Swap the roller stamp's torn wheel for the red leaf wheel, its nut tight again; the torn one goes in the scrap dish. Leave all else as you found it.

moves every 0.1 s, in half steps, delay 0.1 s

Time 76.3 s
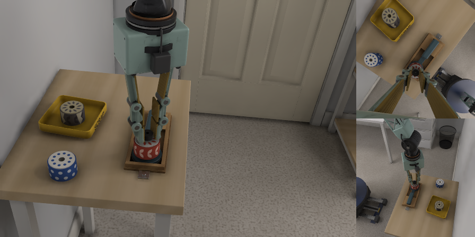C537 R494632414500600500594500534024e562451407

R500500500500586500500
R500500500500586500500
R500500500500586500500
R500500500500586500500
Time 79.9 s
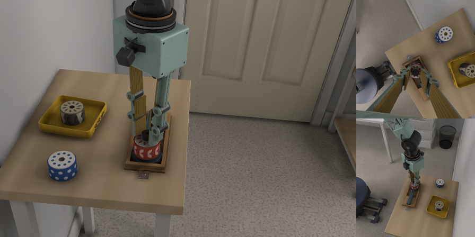C537 R494632414500600500418500557035e562451408

R500500500500416500500
R500500500500416500500
R500500500500416500500
R500500500500414500500
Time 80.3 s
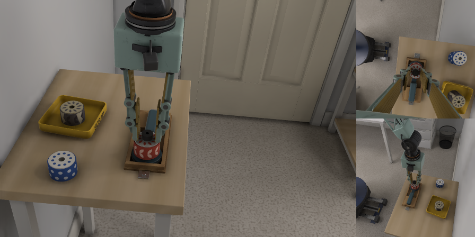C537 R494632414500600500400500499035e562452408

R500500500500414500500
R500500500500416500500
R500500500500414500500
R500500500500420500477
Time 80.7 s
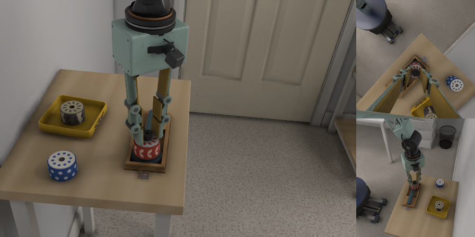C537 R494632414500600500420500441035e562452407

R500500500500448500500
R500500500500478500500
hold
hold
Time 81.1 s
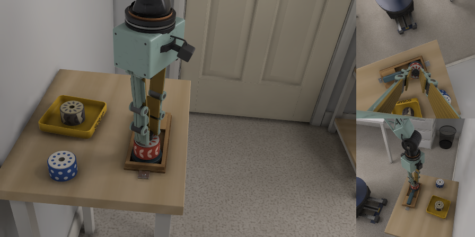C537 R494632414500600500449500414024e562452407

hold
hold
R500500500500534500500
R500500500500568500500
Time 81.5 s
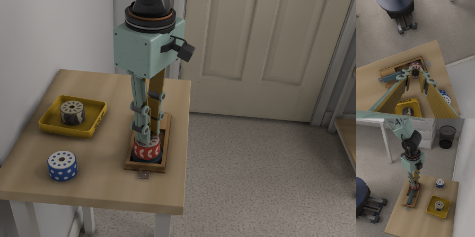C537 R494632414500600500449500414023e562452407

R500500500499586502500
R500500500499586502500
R500500500500586500500
R500500500500586500500
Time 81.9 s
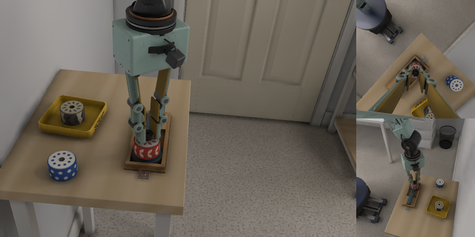C537 R494632414500600500411500454023e562451408

R500500500500586500500
R500500500500584500500
R500500500500586500500
R500500500500586500500
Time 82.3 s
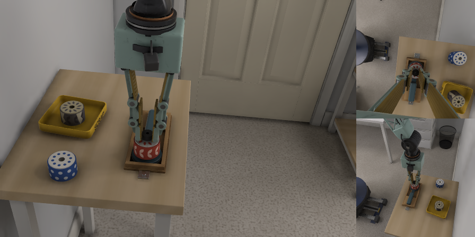C537 R494632414500600500402500522023e562451407

R500500500500586500500
R500500500500584500500
R500500500500584500500
R500500500500586500500
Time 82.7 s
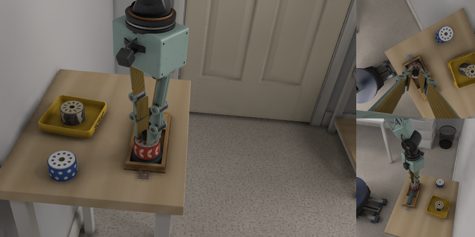C537 R494632414500600500428500569023e562452408

R500500500500586500500
R500500500500586500500
R500500500500586500500
R500500500500586500500
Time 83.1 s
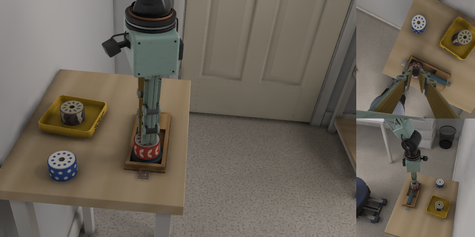C537 R494632414500600500482500598023e562452408

R500500500500586500500
R500500500500584500500
R500500500500584500500
R500500500500586500500
